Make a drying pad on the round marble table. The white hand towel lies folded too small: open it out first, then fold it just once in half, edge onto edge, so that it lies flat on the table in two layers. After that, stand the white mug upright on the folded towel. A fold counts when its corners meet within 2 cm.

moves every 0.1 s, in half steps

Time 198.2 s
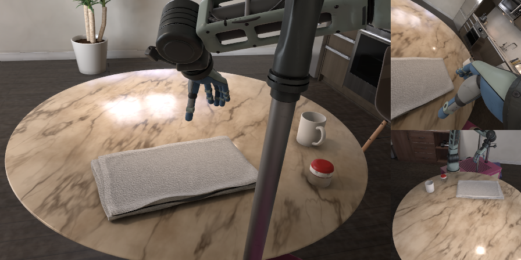C530 R507584418500600500554500584081t513490603i518589604m503590605r489590602l476588586e592516362

R501498498
Rt500499500i500502500
Rt500493497i500508496m500505498r500502499
Rt500486493i500514492m500511494r500508496l500504497
Rt499484489i500518488m500516489r500512493l499510493
Rt500486489i500515489m500515488r500518488l498515486
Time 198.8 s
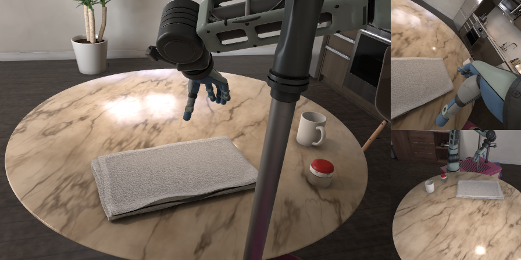C530 R507584418500600500554500584081t512477597i518599599m503600600r489597599l476590584e592516362

Rt500492492i500511490m500511491r500513490l498513488
Rr500508493
Rr500503497
Ri500499500m500500501r500499500
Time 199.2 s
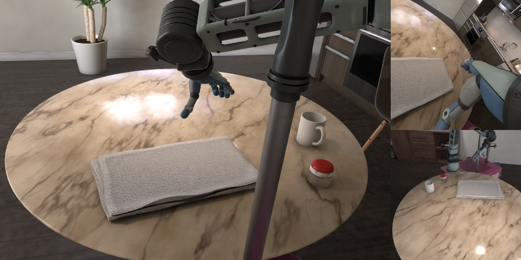C530 R507584418500600500554500584081t512469589i518610590m503610591r489610588l475602573e592516362

R510502507t500506506i500487510m500491508r500490508l502491509
R529508521500502500500t500511509i500488509m500488509r500488509l502489510
R550516539t500511508i500486509m500487509r500488508l501489509
R564520552500502500500t500508505i500493504m500488507r500492505
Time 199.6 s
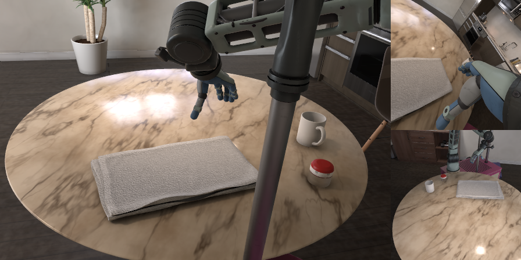C530 R513586423500600500555500584081t512478597i518597599m503600600r489599597l477591584e595515361

R575522560500504500500i500494503m500495503
R579524561t500504502i500497502m500496502r500496503
R581526562500504500500t500505503m500498501r500497502
R581524565t500502501i500497501m500497501
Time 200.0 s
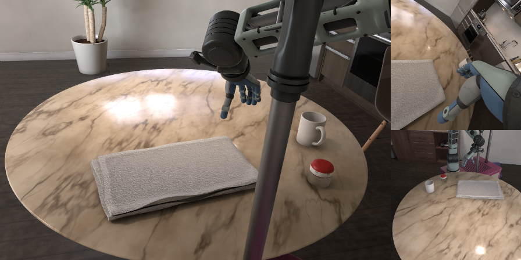C530 R530591437499600500557500582081t512485601i517592603m503593604r489593601l477587586e601514359

R581526565500504500500t501511503i500490503m500494501
R580526564t500503501i500499500m500499500
R581524565501504498500t500500501i500503499m500502500
R581524565501504498500m500503500
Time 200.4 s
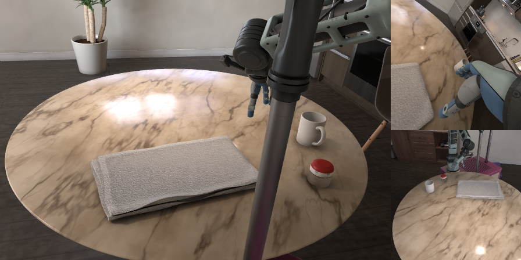C530 R548597452500600500559500581081t512489603i517589604m503590604r489592601l477587586e604514360

R581524565502504501500
R581526562502504501500
R581526565500504500500l499503498
R581524565
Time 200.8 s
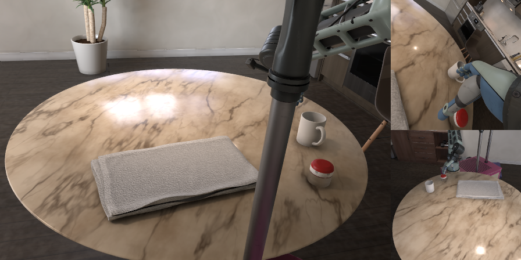C530 R564602465499600500561500579081t512488603i518591603m503592604r489592601l477588586e605514365

R580524564501504498500
R580526564
R580526564500504500500
R580524564500504500500
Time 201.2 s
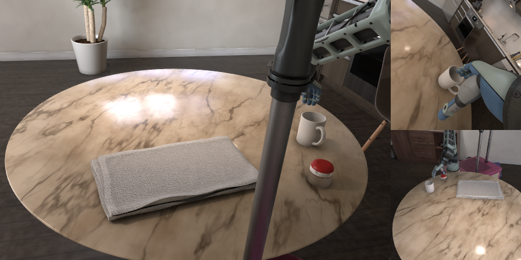C530 R584609482500600500564500577081t512488603i518591603m503592604r489592601l476588585e606516374

R577522561
R569520555502504501500
R558518545
R541512532
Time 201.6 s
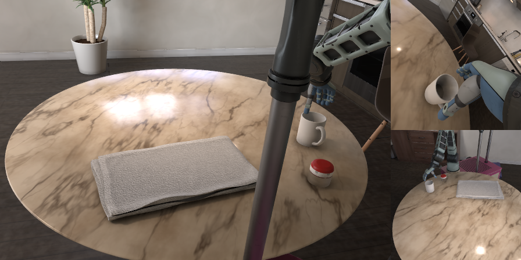C530 R599614494499600500565501576081t512488603i518591603m503592604r489592601l476588585e608519383

R524506518
R508500506501500498500
hold
R500498497
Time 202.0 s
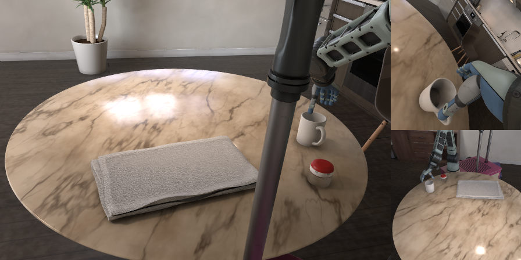C530 R603615497500600500566500575081t512488603i518591603m503592604r489592601l476588585e608520385

hold
hold
R498496499
R497494498
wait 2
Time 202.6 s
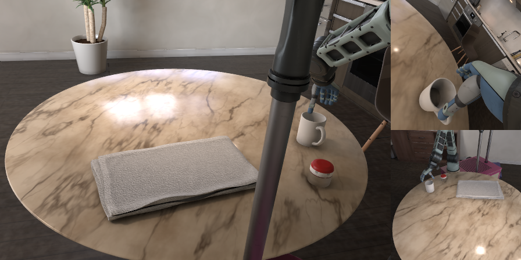C530 R602615497500600500566500575081t512488603i518591603m503592604r489592601l476588585e608519385

R500500497
R496514499
R490528503
R489536502
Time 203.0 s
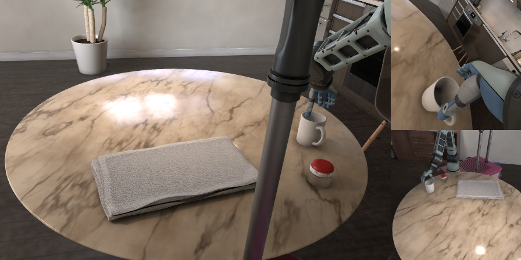C530 R601619498500600500566500576081t512488603i518591603m503592604r489592601l476588585e607520387

R492538501
R496536499
R498534499
R501530498
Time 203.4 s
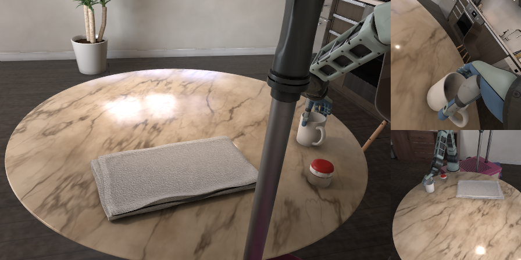C530 R600628498500600500566500575081t512488603i518591603m503592604r489592601l476588585e606522392

R500526497
R500514497
hold
Rt500501500
Rt500502501m500491501r500491501l500495503
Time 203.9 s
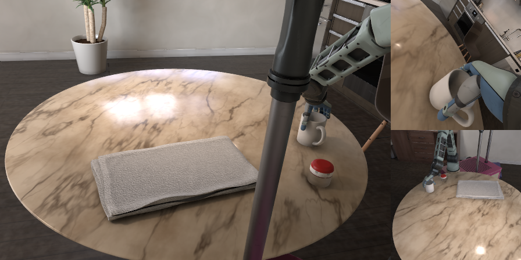C530 R601631498500600500566500575081t513487602i518591603m503592604r489592601l476588585e605523393

Rt500507502i500497501m500498500r500494501l500497502
Rt500521504i500490503m500496501
Rt501535503i500483504m500495501
Rt501536501i499481503m500492501
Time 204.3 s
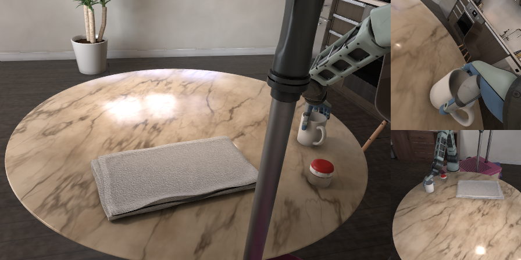C530 R600630498500600500566500575078t513497605i518589604m503587605r489586602l476585587e605523393

Rt501536500i499478504m500488500r500498500l500499500
Rt501532500i499476505m500487501r500495500l500497502
hold
Rt502533500i499477505r500495501
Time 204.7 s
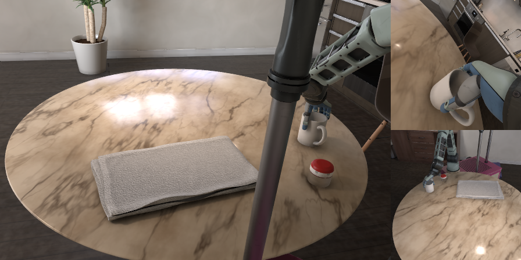C530 R601630498500600501566499575078t512498605i518591603m503585606r489584602l476583588e605523393

R500490503
R505468511i498475505m501490500
R512458531500496500500
R523462557500488500500r500498500
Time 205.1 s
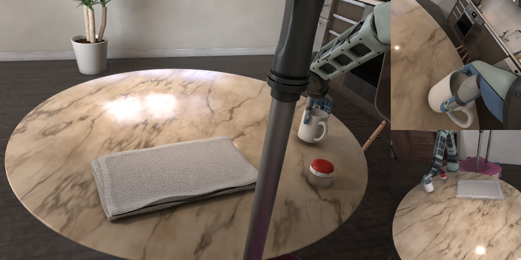C530 R602625501500600501565500576074t513500606i518588604m503585606r489583603l476582589e606523393

R534478579500482500500t500533499i498474504m501488500r501497500
R537488589500480500500
R539496593500478500500
R539496593502478501500t500532499i499476504r501496501
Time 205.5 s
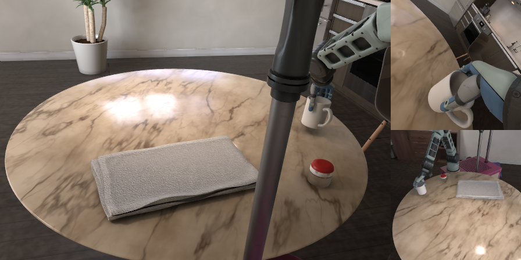C530 R610623520500600500553500585074t513500606i518589604m503585606r489583602l476582589e612528405

R537496592502478501500
R537496592500478500500i499474504
R538496590500478500500
R537494589503480500500
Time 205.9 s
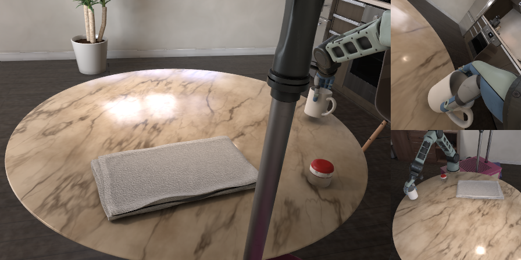C530 R617623539500600499539501592074t513500606i518588605m503584606r490583603l476582589e622539419

R530500574503484500500
R523508554500488500500
R516516536500492500500
R509522522
